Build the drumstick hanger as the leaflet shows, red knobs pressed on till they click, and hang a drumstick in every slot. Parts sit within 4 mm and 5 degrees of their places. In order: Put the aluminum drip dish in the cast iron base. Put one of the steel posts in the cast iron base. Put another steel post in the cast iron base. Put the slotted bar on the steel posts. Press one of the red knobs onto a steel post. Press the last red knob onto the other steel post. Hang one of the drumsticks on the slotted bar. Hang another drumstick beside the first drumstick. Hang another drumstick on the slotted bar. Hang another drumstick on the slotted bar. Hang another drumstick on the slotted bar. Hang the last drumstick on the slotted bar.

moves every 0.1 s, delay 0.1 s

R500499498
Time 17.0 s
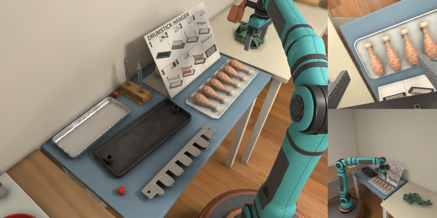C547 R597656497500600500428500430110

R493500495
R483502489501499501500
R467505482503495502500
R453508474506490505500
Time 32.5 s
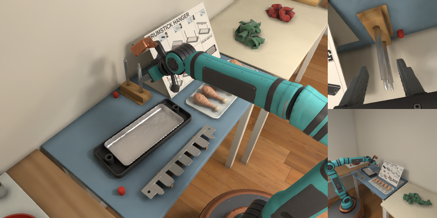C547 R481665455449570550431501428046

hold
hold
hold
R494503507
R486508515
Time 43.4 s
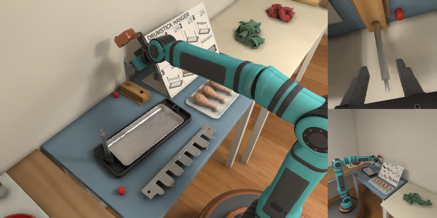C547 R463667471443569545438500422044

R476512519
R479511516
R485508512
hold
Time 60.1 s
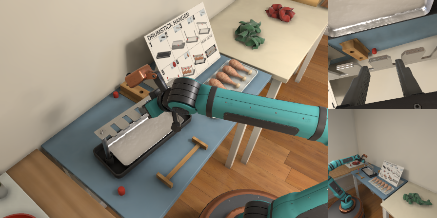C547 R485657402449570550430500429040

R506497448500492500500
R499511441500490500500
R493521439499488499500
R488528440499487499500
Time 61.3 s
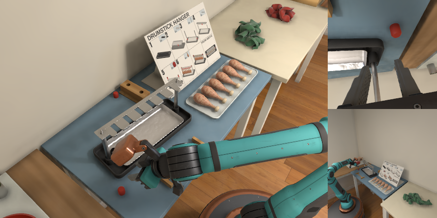C547 R472686350436573526462501407039

R481533485
R488521494
R494510498499499500500
hold
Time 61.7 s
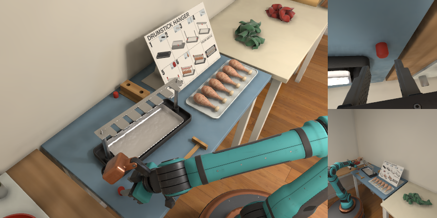C547 R468693348436573525465501406039

hold
hold
R495507501
R490515503
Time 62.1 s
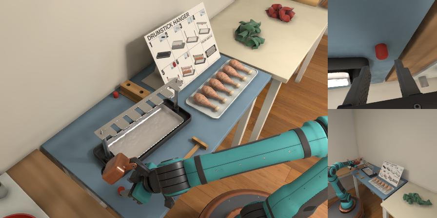C547 R467694348436573524465500406039

R486521504
R486523504
R488520504
R490516504
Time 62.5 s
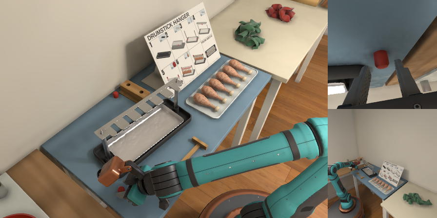C547 R463701349436573524465500406039

R494510502
hold
R500500500
hold
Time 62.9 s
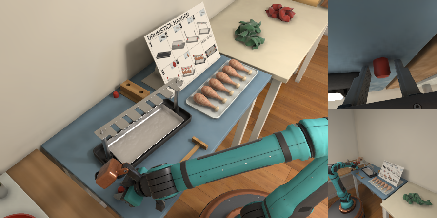C547 R461704350436573524465500406039

R501499500500500500461
R501499500
hold
hold
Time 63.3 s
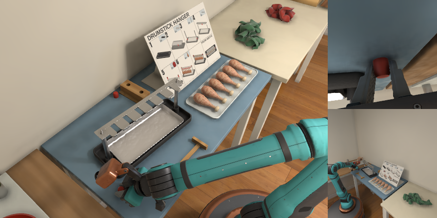C547 R461704350436573524465500406023

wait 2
R501488499
R500476500
R500459503500499500500
R500448507500498500500
R499440512500497500500
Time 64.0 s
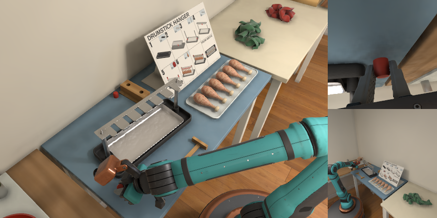C547 R461696351436573524465500406023

R498437516500496500500
R496436521500496500500
R495436524500496500500
R494437527500496500500
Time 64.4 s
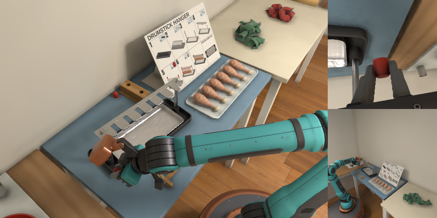C547 R460673357435574520470500405023

R492439529500496500500
R489442533501496501500
R485447536501496501500
R481461536501496501500
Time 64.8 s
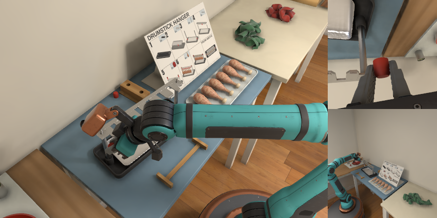C547 R457656366435574517474500403023

R478477533
R479496525
R482509517
R489511508
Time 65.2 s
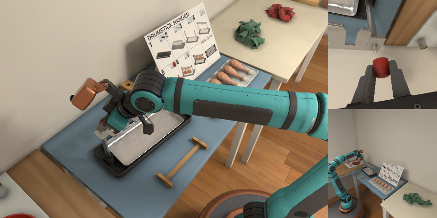C547 R450649377434573515477500403023

R495507503
hold
R501499500500499500500
hold
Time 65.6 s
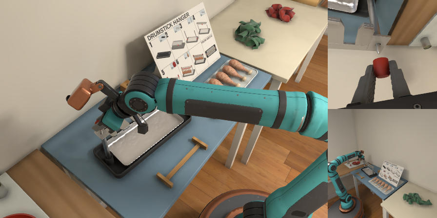C547 R447652378434573516477500403023

hold
hold
hold
R502503499
R502507499
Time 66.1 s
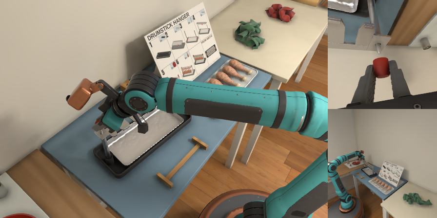C547 R447652378434573515478500402023

R502510499
R502511500
R502511500
R501510500
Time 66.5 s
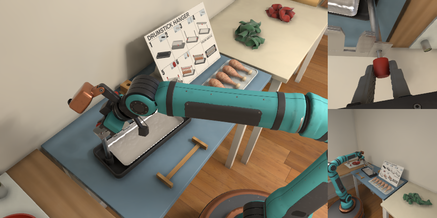C547 R447656378434573515478500402023

R501507499
hold
hold
hold
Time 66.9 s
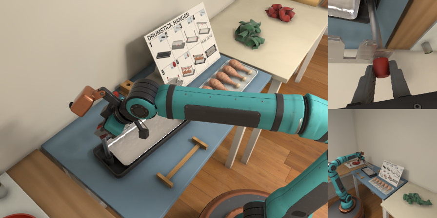C547 R447658378434573515478500402023

R501502500
R501505500
R500507500
R499507500
R498509500
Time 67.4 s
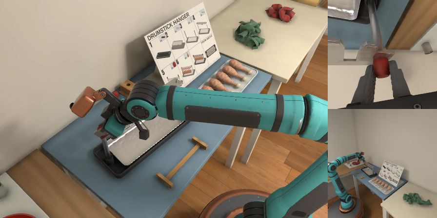C547 R447659378433573515478500402023

R498510500
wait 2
R500505500
R501501500
R501498500
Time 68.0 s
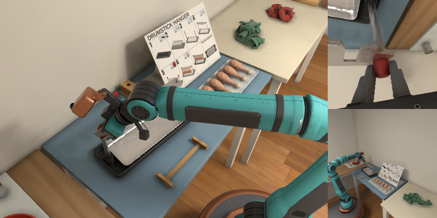C547 R447659378433573515478500402023

R501495499
R501494499
hold
R502495499
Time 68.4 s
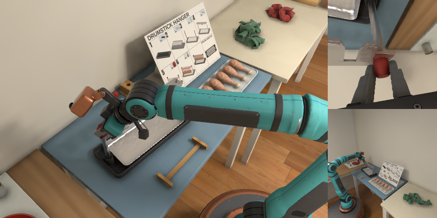C547 R447658378434573515478500402023

hold
hold
R502498500499501499500
R502499500498501499500
R502501500
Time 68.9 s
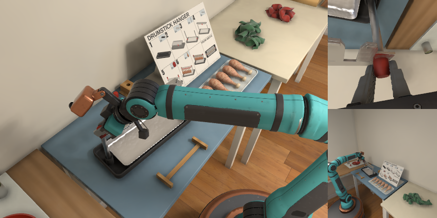C547 R447658378434573515477500403023

R502502499
R502502499499500499500
R502500499499500499519
hold
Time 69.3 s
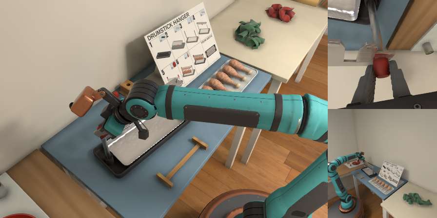C547 R447659378434574515477500403023

R501499499
hold
hold
hold
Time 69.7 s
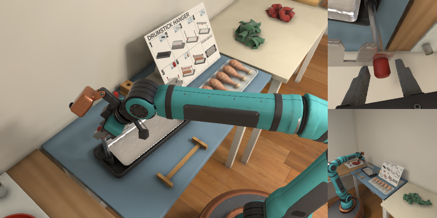C547 R447659378435574514477499403042

R507488498
R512478498500499500500
R517469502500497499500
R517471508499493497500
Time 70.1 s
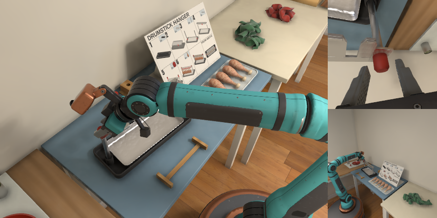C547 R451652378435575513479499402042

R513480518499488493500
R508490525499484491500
R504498529499481489500
R502503530499479489492
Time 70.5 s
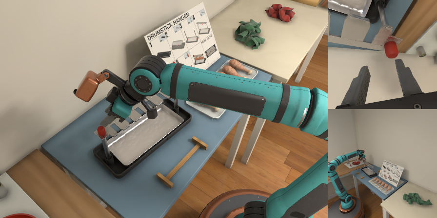C547 R454649386442581501497499400042

R502506529500478488500
R501508529501478488500
R500509528502479488500
R500510527503479488500
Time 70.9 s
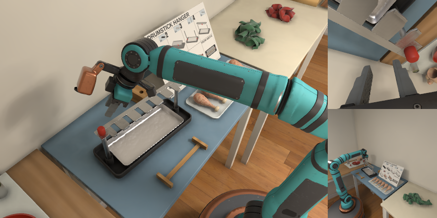C547 R453652395453588490519499402034

R500509527503479488500
R500510527504479488500
R500510526504479489500
R500510526505478489500
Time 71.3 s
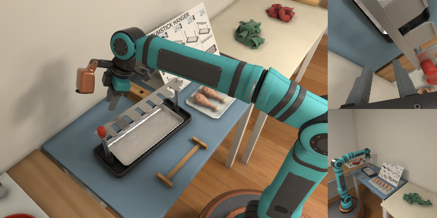C547 R453655404468593484542499409034

R500510526506478489500
R499511526507479490500
R499511526508479490500
R499510526508479491500
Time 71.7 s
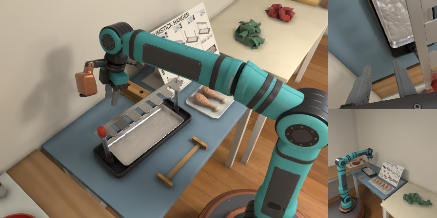C547 R452659413483597486563500423034

R499511526508479491500
R498511526509479492500
R498512526510479492500
R497512526510479493500
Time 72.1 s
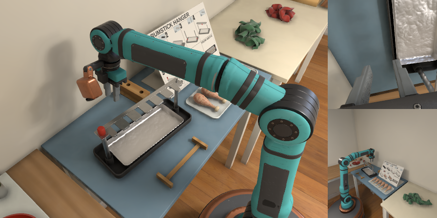C547 R451663421495600493580500441034

R497513526511479493500
R497513526511479494500
R497514526512478495500
R497514527512478496500
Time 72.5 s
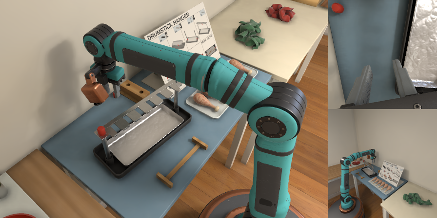C547 R450668430502600505593500462034

R497515527512479496500
R497515527512479497500
R498516526512479498500
R499517526512479499500
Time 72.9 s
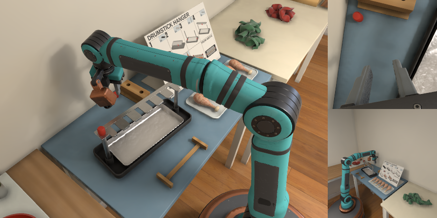C547 R448674439503598519599500486034

R499518527513479500500
R499519527513479500500
R499520527513479501500
R499521527513479502500
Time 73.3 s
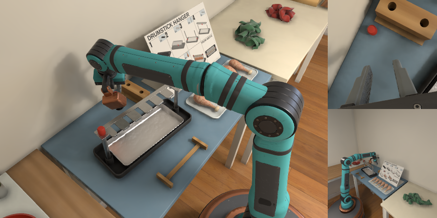C547 R447680448497594533599500511034

R498523526512479503500
R497524526511480503500
R497525524508485503500
R496524521505491502500
